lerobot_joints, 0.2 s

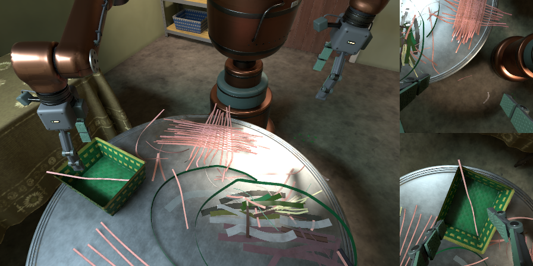R joints 30 96 -39 61 99 -80 -91, 399 -867 187, -3 -7 -100, -92 39 0, 89. L joints 100 11 -69 68 99 -89 123, 581 -199 253, -13 -13 -98, -71 71 0, 138. Torso joints 339. Camera 939 -782 687, -61 32 -72, 50 87 -5
{"right_j1.pos": 29.9, "right_j2.pos": 96.1, "right_j3.pos": -38.8, "right_j4.pos": 61.0, "right_j5.pos": 99.3, "right_j6.pos": -79.6, "right_j7.pos": -91.3, "right_grip.pos": 65, "left_j1.pos": 99.7, "left_j2.pos": 10.7, "left_j3.pos": -68.5, "left_j4.pos": 68.0, "left_j5.pos": 98.9, "left_j6.pos": -88.8, "left_j7.pos": 122.5, "left_grip.pos": 100, "t1.pos": 338.9}

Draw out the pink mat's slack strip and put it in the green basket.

{"done": true}
